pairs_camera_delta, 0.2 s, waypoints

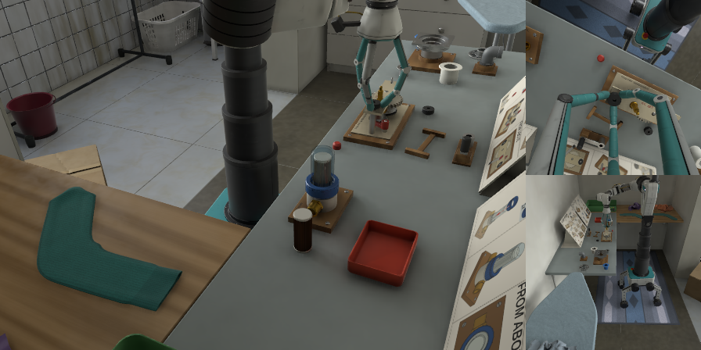R 234 -152 1037, 5 83 56, 53 -50 69, 21, tips 0 -14 199, 15 10 199, -16 10 199. Base. Camera 1377, -5 -83 -56

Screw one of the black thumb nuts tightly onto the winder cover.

position x=+1 y=-2 z=+0 rotation rx=+0.0 ry=-0.4 rz=-0.2 grip=-15 thumb thumb_x=+0 thumb_y=+3 thumb_z=-1 index index_x=-5 index_y=-2 index_z=-1 middle middle_x=+4 middle_y=-2 middle_z=-1
